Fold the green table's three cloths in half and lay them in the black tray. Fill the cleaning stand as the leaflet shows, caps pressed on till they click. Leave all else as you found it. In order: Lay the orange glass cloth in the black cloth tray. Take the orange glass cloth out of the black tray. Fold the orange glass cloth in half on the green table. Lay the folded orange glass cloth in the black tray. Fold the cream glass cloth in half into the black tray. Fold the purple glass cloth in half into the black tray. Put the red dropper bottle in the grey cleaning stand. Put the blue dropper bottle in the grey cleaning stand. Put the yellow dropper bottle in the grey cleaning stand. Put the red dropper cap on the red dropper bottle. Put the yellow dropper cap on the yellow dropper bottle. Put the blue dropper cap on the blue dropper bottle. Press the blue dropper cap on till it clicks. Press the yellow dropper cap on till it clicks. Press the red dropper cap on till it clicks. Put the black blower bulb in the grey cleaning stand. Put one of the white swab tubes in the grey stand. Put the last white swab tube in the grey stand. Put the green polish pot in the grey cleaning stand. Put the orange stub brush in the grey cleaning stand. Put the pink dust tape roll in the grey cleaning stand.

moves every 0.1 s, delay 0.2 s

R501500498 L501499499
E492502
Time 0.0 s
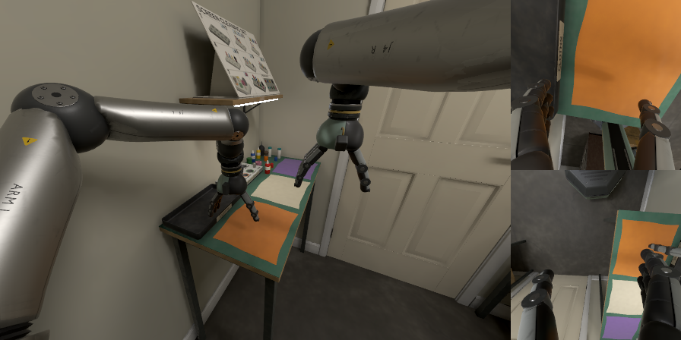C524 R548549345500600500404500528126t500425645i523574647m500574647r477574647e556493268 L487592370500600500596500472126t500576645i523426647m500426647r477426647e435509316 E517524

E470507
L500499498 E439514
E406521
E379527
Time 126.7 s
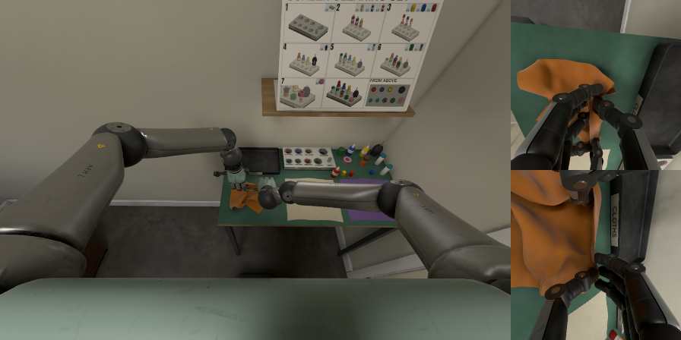C554 R516682360501574567500433574000t500495643i523505646m500511648r477504645e594600299 L487682361507600506500494600000t500503645i523502645m500486649r477500646e430572317 E500554

R502505511 L502504511500500504500
R502503508 L501503508500500503500
R501502505 L501501505
Re497497504 L500499502
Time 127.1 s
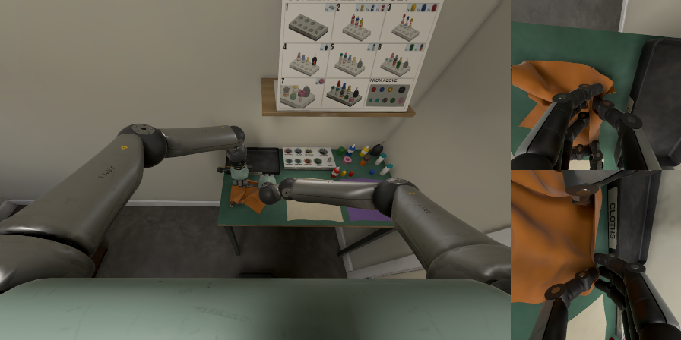C554 R517685366500574567500433574000t500495643i523505646m500511648r477504645e592600300 L488685367501600505500495600000t500503645i523502645m500486649r477500646e441573318 E500554

hold
hold
hold
hold
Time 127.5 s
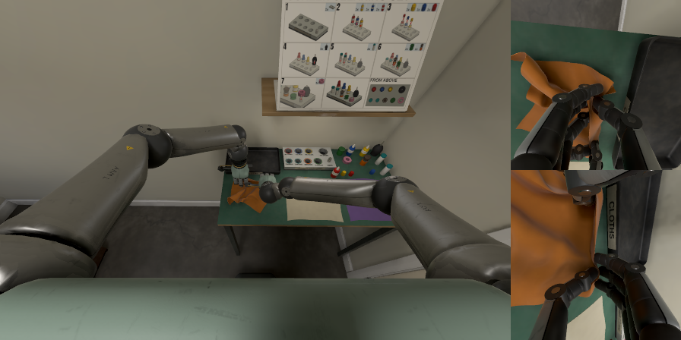C554 R517685367500574567500433574000t500495643i523505646m500511648r477504645e591599301 L488685368500600505500495600000t500503645i523502645m500486649r477500646e443574318 E500554

hold
hold
hold
hold
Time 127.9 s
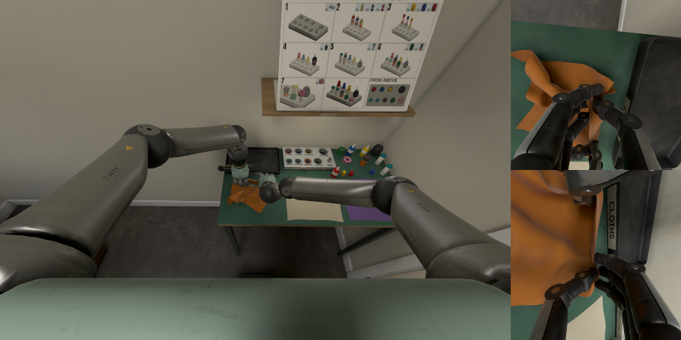C554 R517685367500574567500433574000t500495643i523505646m500511648r477504645e591599301 L488685368500600505500495600000t500503645i523502645m500486649r477500646e443574318 E500554

hold
Re501508493
Re504518483
Re503523478
R500499499e501523477
Re499522477
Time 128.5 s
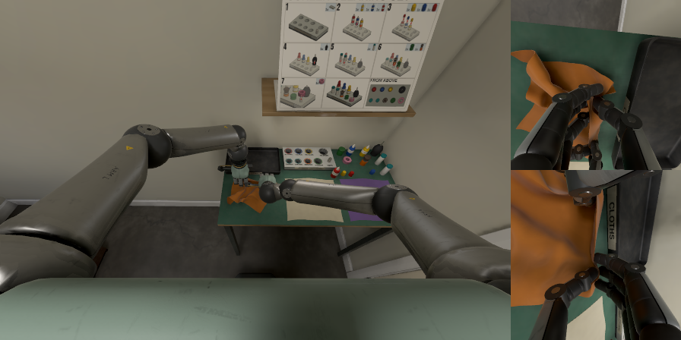C554 R517685367500575567500433575000t500495643i523505646m500511648r477504645e592603297 L488685368500600505500495600000t500503645i523502645m500486649r477500646e443574318 E500554

Re497521477
Re494521477
Re492520477
Re490519477
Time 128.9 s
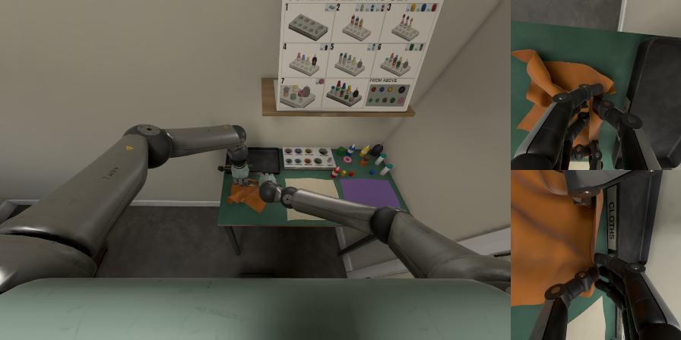C554 R517685367500575566500434575000t500495643i523505646m500511648r477504645e592613287 L488685368500600505500495600000t500503645i523502645m500486649r477500646e443574318 E500554

R499499499e486519476
Re484519476
Re481518476
Re482515478
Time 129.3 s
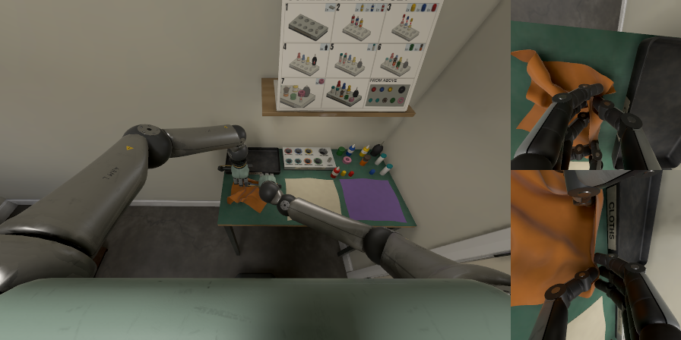C554 R517685367500575566501434575000t500495643i523505646m500511648r477504645e588622276 L488685368500600505500495600000t500503645i523502645m500486649r477500646e443574318 E500554

hold
hold
hold
R500499499501500500500
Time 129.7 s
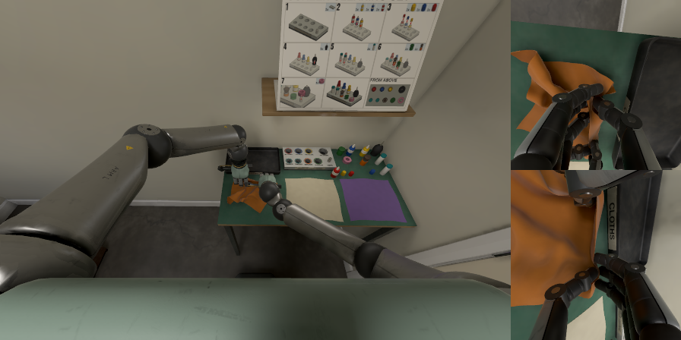C554 R517685367500575567501433575000t500495643i523505646m500511648r477504645e582628268 L488685368500600505500495600000t500503645i523502645m500486649r477500646e444574319 E500554

hold
Rt500502499i500501500m500495498r500502500 Lt500494497i500497501m500509497r500499500
R500499499t500491501i500510501m500504499r500511501 Lt500507499i500486501m500500497r500488501
Rt500480502i500519501m500514499r500519502 Lt500521500i500480501m500490498r500476501
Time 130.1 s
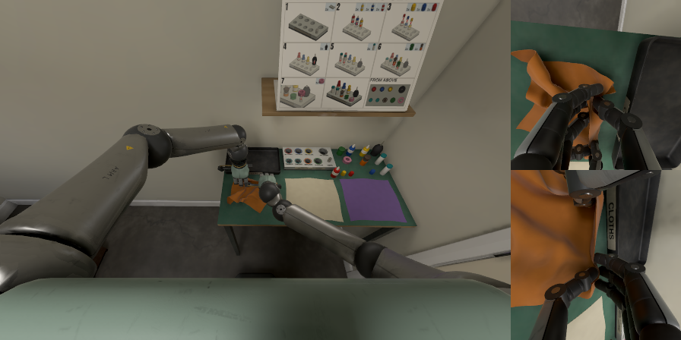C554 R517685367500574567500433574000t500495643i523505646m500511648r477504645e582627268 L488685368500600505500495600000t500503645i523502645m500486649r477500646e443574318 E500554

Rt500477501i500521500m500517499r500522501 Lt500524500i500478501m500486499r500480501
Rt500482501i500515500 Lt500522500i500481501m500486500r500482501
Lt500513499m500493499r500490500
Li500493500
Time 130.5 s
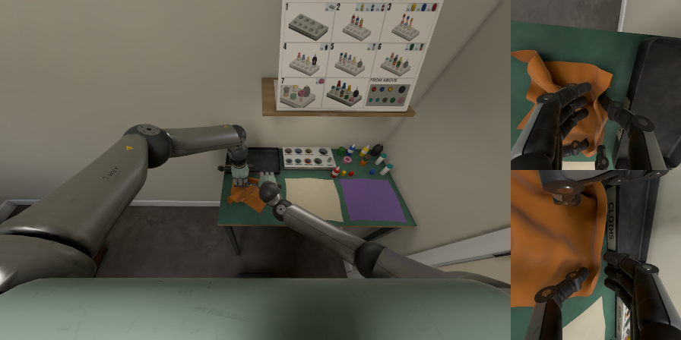C554 R517685367500574567501433574028t500478645i523523646m500523647r477522647e582627268 L488685368500600505500495600026t500520645i523482646m500477647r477480647e443574318 E500554

Lm500499500
Lt500501500
Lr500499500
hold
Rt500499500
R500498501 L500499501500500501500
R500497504 L500497504
